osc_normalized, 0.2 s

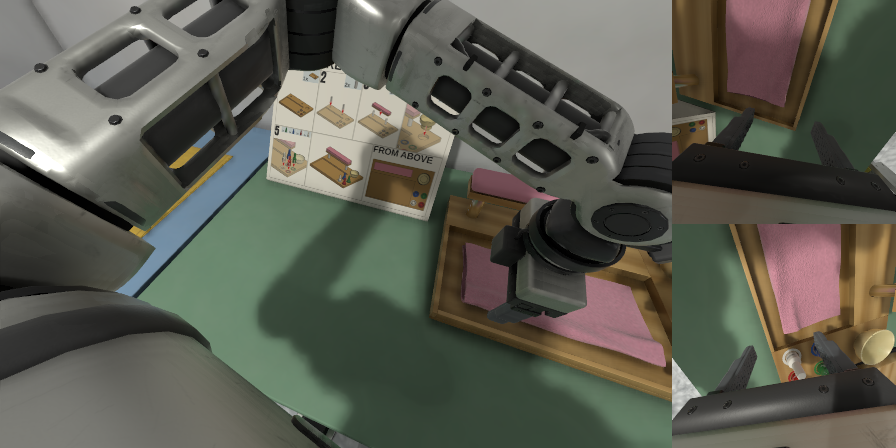R 427 -293 904, 22 5 -97, 96 17 22, 80. L 385 -56 905, 21 4 -98, -96 -17 -22, 80. Base. Head 31 48. Camera 108 41 1233, 58 35 -74, 52 -86 0

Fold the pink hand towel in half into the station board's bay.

[-0.032, -0.005, 0.206, -0.024, 0.180, -0.001, -0.46, -0.032, -0.005, 0.207, -0.040, 0.178, -0.001, -0.46, 0.000, 0.000, 0.000, 0.000, 0.000]
